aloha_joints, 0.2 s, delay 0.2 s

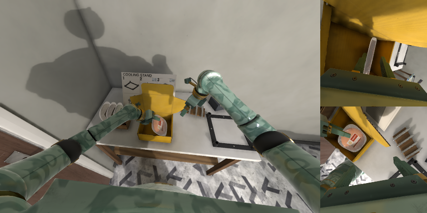R joints 51 21 -46 90 92 -121 33, 506 -110 250, 14 19 -97, 82 -57 0, 110. L joints 33 25 -49 80 78 -58 48, 500 78 106, 30 -60 -74, 0 -78 63, 39. Torso joints 487. Base. Head 6 49. Camera 104 8 702, 66 7 -75, 10 -99 0
[0.567, 0.445, -0.848, 1.391, 1.363, -1.004, 0.837, 0.35, 0.885, 0.362, -0.799, 1.576, 1.608, -2.110, 0.573, 1.00, 0.487, 0.000, 0.000, 0.000, 0.100, 0.849]

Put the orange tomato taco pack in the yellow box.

[0.605, 0.398, -0.927, 1.365, 1.143, -1.105, 1.011, 0.91, 0.885, 0.363, -0.799, 1.576, 1.608, -2.110, 0.573, 1.00, 0.487, 0.000, 0.000, 0.000, 0.098, 0.848]
